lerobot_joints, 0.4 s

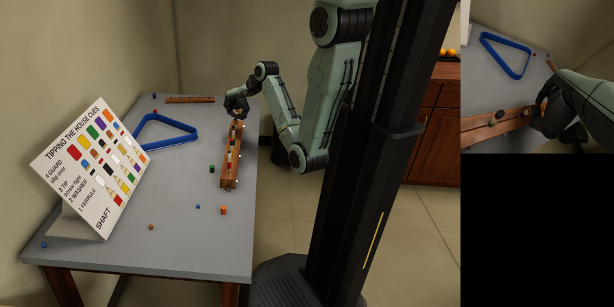R joints 90 -1 127 12 -89 -16, 146 -448 128, 1 -4 -100, 35 -94 4, 1, tips 23 41 129, 25 68 130, 8 54 76, -14 52 67. Torso joints 693. Base. Camera 641 673 767, -32 -77 -55, -92 38 1
{"j1.pos": 89.5, "j2.pos": -0.5, "j3.pos": 127.1, "j4.pos": 12.3, "j5.pos": -89.2, "j6.pos": -16.1, "grip.pos": 1, "thumb_x.pos": 22.6, "thumb_y.pos": 40.6, "thumb_z.pos": 128.6, "index_x.pos": 24.8, "index_y.pos": 68.0, "index_z.pos": 130.2, "middle_x.pos": 8.3, "middle_y.pos": 54.4, "middle_z.pos": 76.1, "ring_x.pos": -14.1, "ring_y.pos": 52.1, "ring_z.pos": 67.5, "t1.pos": 692.8, "forward.pos": 0.0, "left.pos": 0.0, "turn_left.pos": 0.0}

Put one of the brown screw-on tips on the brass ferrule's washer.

{"j1.pos": 89.4, "j2.pos": -1.0, "j3.pos": 126.5, "j4.pos": 12.3, "j5.pos": -88.0, "j6.pos": -16.3, "grip.pos": 0, "thumb_x.pos": 23.7, "thumb_y.pos": 45.5, "thumb_z.pos": 126.4, "index_x.pos": 25.2, "index_y.pos": 63.2, "index_z.pos": 128.1, "middle_x.pos": 8.3, "middle_y.pos": 54.5, "middle_z.pos": 76.1, "ring_x.pos": -14.2, "ring_y.pos": 52.2, "ring_z.pos": 67.5, "t1.pos": 692.8, "forward.pos": 0.0, "left.pos": 0.0, "turn_left.pos": 0.0}
